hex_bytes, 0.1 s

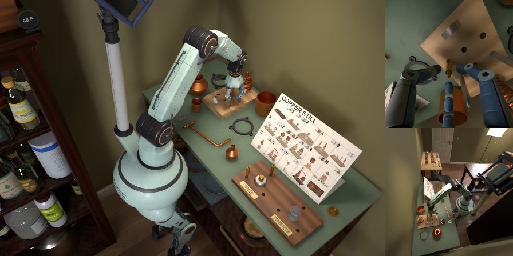R 210 1190 1260, 0 100 0, 57 0 82, 37, tips 0 -26 146, 22 13 146, -24 14 146. Base. Camera 2157, 0 75 66, 100 0 0

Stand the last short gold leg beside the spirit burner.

7FC802841800800800CBF8008188007F07F47FD8147F77FB800800800
